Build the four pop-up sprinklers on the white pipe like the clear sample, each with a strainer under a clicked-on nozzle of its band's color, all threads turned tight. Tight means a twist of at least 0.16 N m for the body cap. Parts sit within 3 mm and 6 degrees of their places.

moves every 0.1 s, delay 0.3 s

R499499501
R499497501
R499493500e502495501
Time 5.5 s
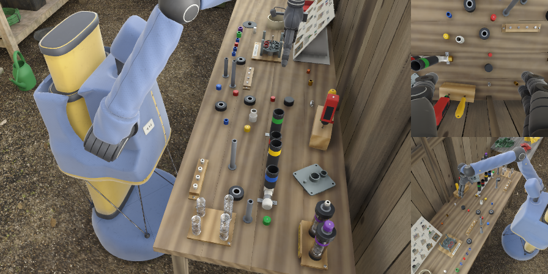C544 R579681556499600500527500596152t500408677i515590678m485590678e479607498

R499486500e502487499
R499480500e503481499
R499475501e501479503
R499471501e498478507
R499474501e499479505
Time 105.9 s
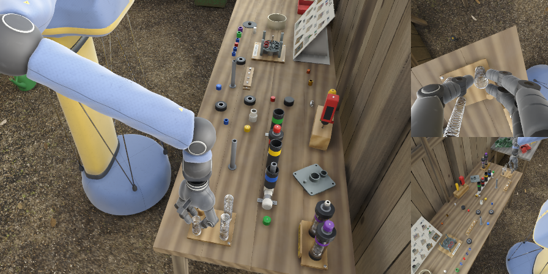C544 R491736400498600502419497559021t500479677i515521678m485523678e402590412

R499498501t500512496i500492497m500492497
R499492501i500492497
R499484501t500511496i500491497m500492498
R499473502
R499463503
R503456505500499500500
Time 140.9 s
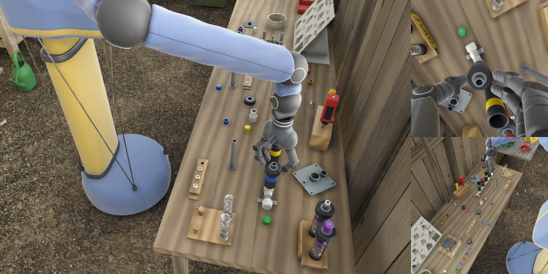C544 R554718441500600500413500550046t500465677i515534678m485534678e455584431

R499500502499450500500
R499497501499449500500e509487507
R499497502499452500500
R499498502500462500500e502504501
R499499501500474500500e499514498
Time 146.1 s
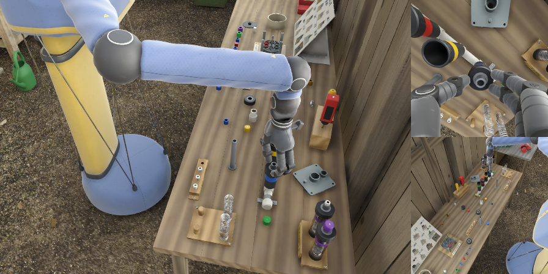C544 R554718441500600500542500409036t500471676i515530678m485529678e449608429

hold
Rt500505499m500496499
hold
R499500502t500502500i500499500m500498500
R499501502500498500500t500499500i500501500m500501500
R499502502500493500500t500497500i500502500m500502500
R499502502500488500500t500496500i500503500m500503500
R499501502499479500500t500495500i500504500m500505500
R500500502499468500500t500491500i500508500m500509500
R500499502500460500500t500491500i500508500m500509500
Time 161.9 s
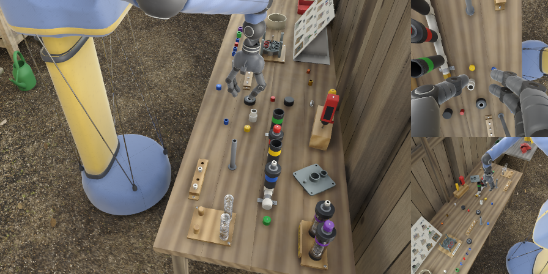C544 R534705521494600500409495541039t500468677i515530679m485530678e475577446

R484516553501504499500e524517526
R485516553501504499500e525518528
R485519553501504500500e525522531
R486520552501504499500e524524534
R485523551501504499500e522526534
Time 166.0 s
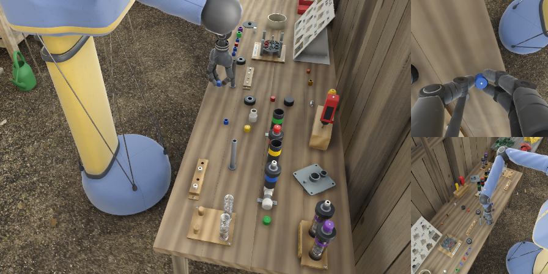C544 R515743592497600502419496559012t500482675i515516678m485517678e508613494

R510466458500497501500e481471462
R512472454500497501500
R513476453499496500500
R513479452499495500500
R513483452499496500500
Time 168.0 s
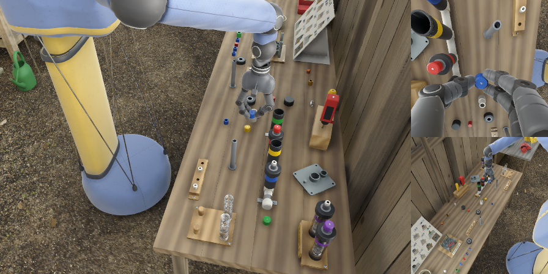C544 R542707490496600502406496533012t500482675i515515678m485517678e462577436

R513493448499495499500e494497496
R512492448499495500500
R513491450499496500500
R511493457499497500500
R509493465499497499500
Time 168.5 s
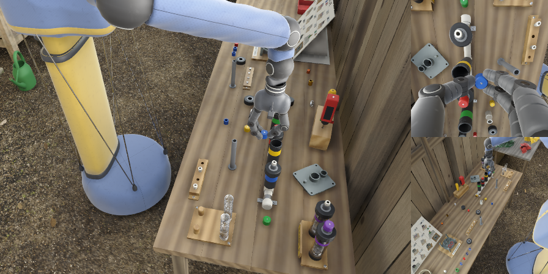C544 R550704458496600502403496524012t500482675i515515678m485517678e456574432

R506494476t500525488m500478490
R503494484499499500500
R501496493499499500500
hold
hold
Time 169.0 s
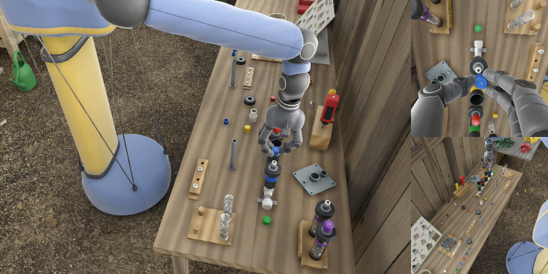C544 R554702440496600502402496520012t500482675i515515678m485517678e456574432

R499498502
hold
hold
R500498502
R500497503
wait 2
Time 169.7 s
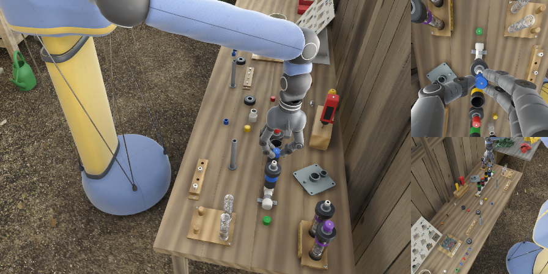C544 R555701440496600501402496520012t500482675i515515678m485517678e456574432

hold
R498505501t500530485i500475488m500475488
R498513501t500531484i500474487m500474487e506508503
R499518501e508511504
R499519501e509511505
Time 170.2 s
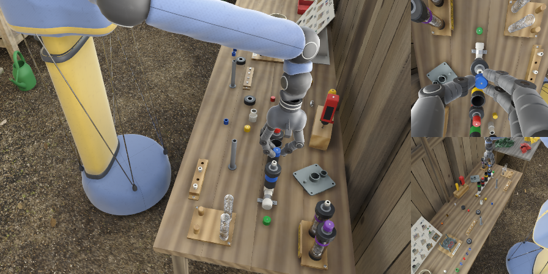C544 R555702440496600501402496520012t500482675i515515678m485517678e457574432

R499515501i500474488
R499509501
R499507501
R498509501
R499510501
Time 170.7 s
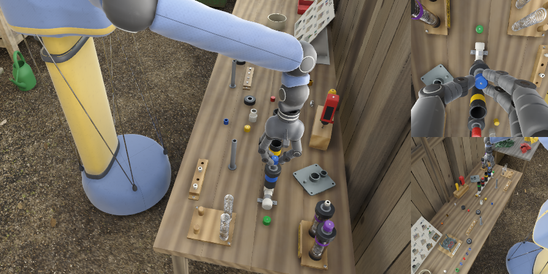C544 R555711440496600501402496520012t500482675i515515677m485517677e459578434

R499511501
R499513501
R498514501t500532483m500475489
R498512501
hold
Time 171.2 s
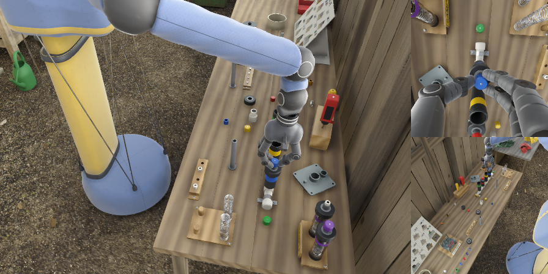C544 R555715440496600501402496520011t500482675i515514677m485517677e460580434

hold
R498504502t500527487i500478491m500478492
R498499502t500522490i500483493m500482494
R498497502t500516493i500487495m500486495
R498495502t500511496i500491497m500490497
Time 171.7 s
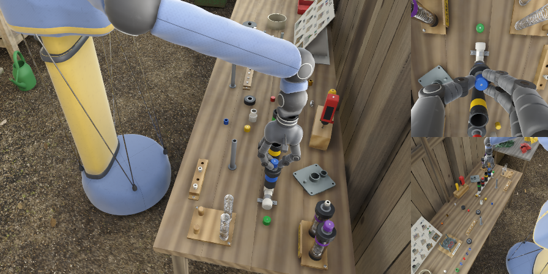C544 R555715440496600501402496520011t500483675i515514677m485518677e460580434

R498494502t500507498i500494498m500493498
Rt500505499i500496499m500496499
Rt500503499i500498499m500497499
Rt500503499
Rt500502499i500498499m500498499
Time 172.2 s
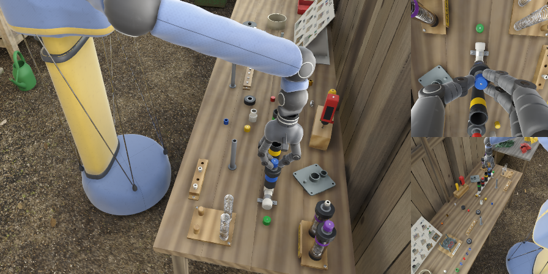C544 R555714440496600501402496520014t500481676i515515678m485518678e459580434

R499499502t500501500i500499500m500499500
Rt500499500i500501500m500501500
R499499501t500498500i500502500m500502500
R499497501t500497500i500503500m500503500
R498487502t500496500i500504500m500504500
R496475504t500495500i500508500m500506500
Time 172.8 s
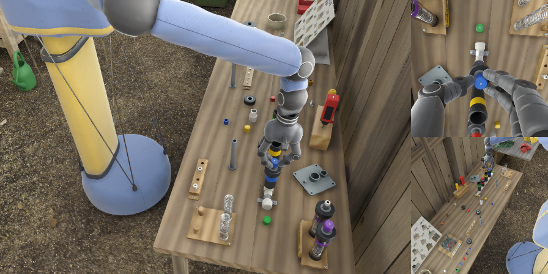C544 R555714440496600501402496520017t500479677i515517678m485520678e459580433

R485473515t500497500m500504500
R472481527t500498500m500502500e483492490
R466495534e483498490
R463508537e485504491
R463516537
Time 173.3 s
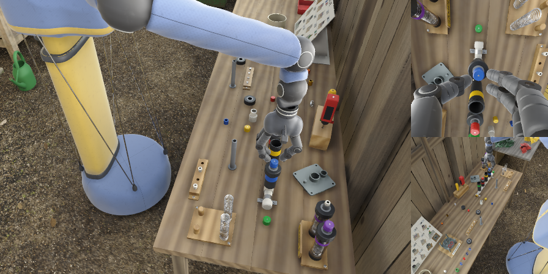C544 R551706444496600501402496520029t500473677i515524678m485526678e452575430

R465516536
R468513532
R473508527
R481501520
R486498514
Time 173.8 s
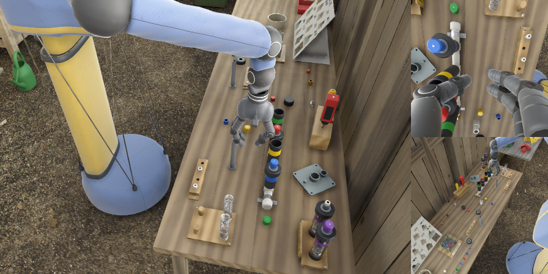C544 R532711463496600500402496520030t500473677i515526678m485526678e444578425

R492497507
R497498503
hold
hold
R499506500t500505500i500496500m500496500e504500502
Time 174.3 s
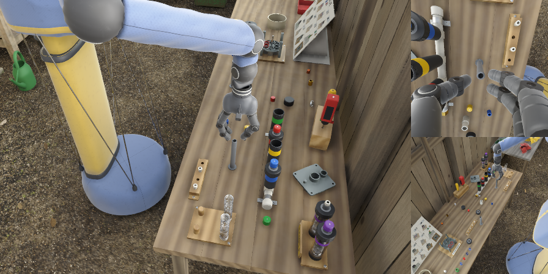C544 R524712470496600500402496520030t500473677i515526678m485526678e442579424

R500512500i500495500m500495500e505504502
R500513500t500505500i500495500m500495500
R499512501t500505500i500495500m500495500
R499510502t500505500i500495500m500495500
R499507502t500505500i500495500m500495500
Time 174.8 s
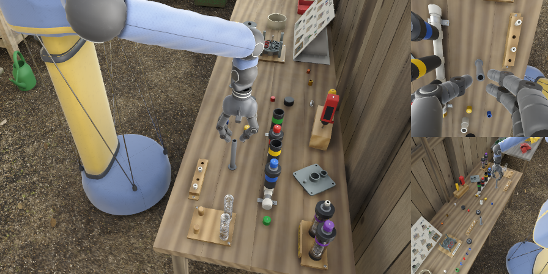C544 R525716470496600501402496520023t500477677i515522678m485522678e443580425

Rt500505500i500495500m500495500
R499500501t500505500i500495500m500495500
Rt500501500i500495500m500495500
Rt500503499i500498499m500498499
R499497501t500507496i500495497m500495497
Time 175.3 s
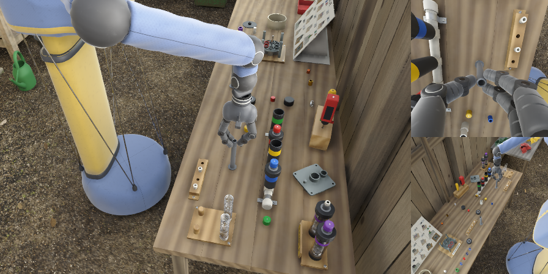C544 R525721470496600501402496520009t500484677i515516678m485516678e444582425

R499492501t500513494i500493496m500493496
R500484502i500492497m500492497
R503474505
R507465508t500510496i500492497
R513459512e510482507
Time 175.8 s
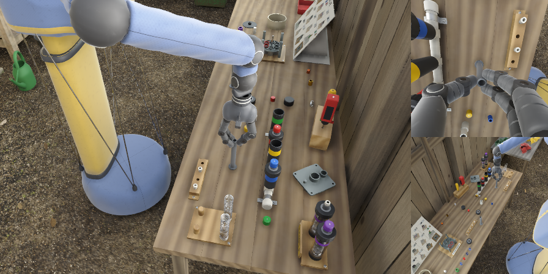C544 R525719470496600501402496520005t500486676i515514677m485513677e443581425

R518456516e515479510
R523456520e520481513
R525458521e521482514
R527461522
R528462524
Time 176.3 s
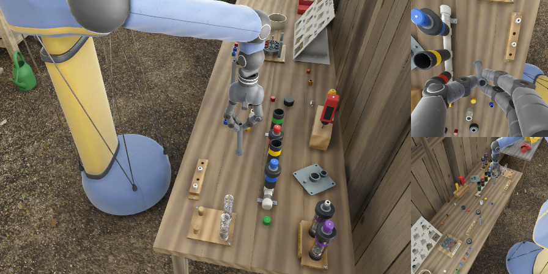C544 R530702474496600501402496519005t500486676i515514678m485513678e446573426

R530465526e531472526
R532469527e532470529
R535472529e533481529
R535479529e533490529
R532488526
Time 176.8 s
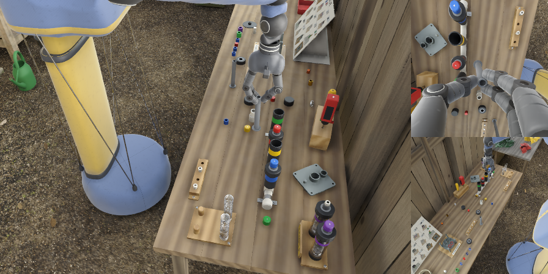C544 R548680487496600501402496520005t500486676i515514678m485513678e462557439

R526495522
R519501516
R512503511
R505501507
R501499503
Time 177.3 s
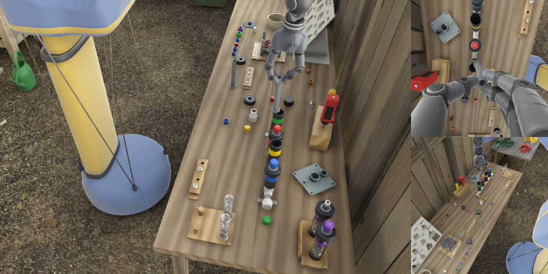C544 R565673500495600501402495520005t500486676i515514678m485513678e477554452

hold
hold
R500501501501500502500
R501505501501500503500
R501510501
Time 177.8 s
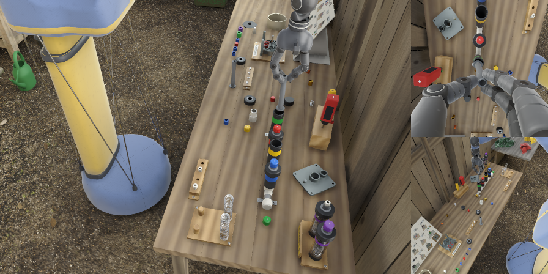C544 R567675502496600501402496520005t500486676i515514678m485513678e478555454

R500513501500500501500
R499515501
R499517501
R499524501
R499530501e508517504
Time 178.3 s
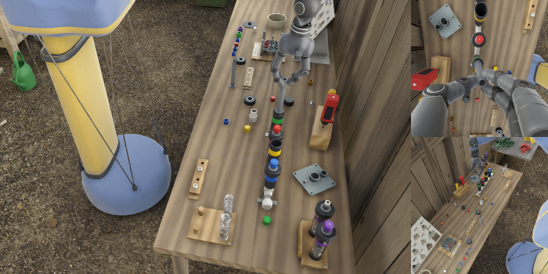C544 R568680502492600502402492520005t500486676i515514678m485513678e481559455

R499533501
R499533502
R499533501
R498531501
R499522501t500509497i500491497m500492497
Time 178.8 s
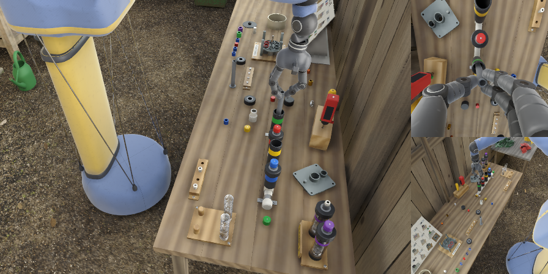C544 R568695502492600502402492520005t500486676i515514678m485513678e484567456

R499512501
hold
hold
R499499502
hold
